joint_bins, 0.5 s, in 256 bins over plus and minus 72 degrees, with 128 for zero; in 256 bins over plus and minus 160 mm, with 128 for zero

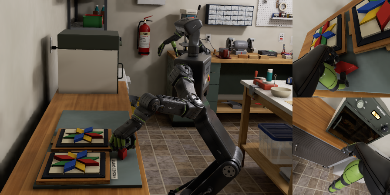R joints 148 91 -85 131 -65 104 -146, 248 -320 261, -1 0 -100, 97 26 -1, 96, tips 15 -12 123, 21 106 124, 4 106 125, -13 107 122, -28 104 102. L joints 122 121 -90 62 73 -70 -18, 116 827 31, -1 0 -100, -71 -71 0, 18, tips 17 -24 106, 17 -69 107, 7 -44 71, -10 -40 63, -21 -40 57. Torso joints 418. Base. Camera -382 2106 615, 29 -92 -25, -95 -31 4

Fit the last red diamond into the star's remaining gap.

128 128 128 128 128 128 128 255 128 128 128 128 128 128 128 128 128 128 128 128 128 128 128 129 127 132 130 124 123 131 8 128 127 128 128 129 128 128 128 124 128 128 125 128 127 125 129 128 128 128
